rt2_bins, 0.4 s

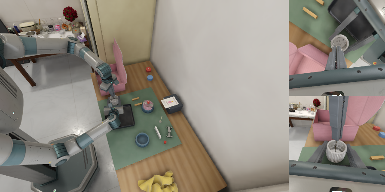R 577 129 54, 22 91 -35, 97 -24 0, 65. L 575 142 90, 10 0 -100, -74 -67 -8, 3. Base. Camera 488 -554 989, 27 54 -80, 92 -38 6

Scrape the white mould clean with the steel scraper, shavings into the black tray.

0 128 128 128 128 128 128 144 134 127 133 136 120 159 255 128 128 128
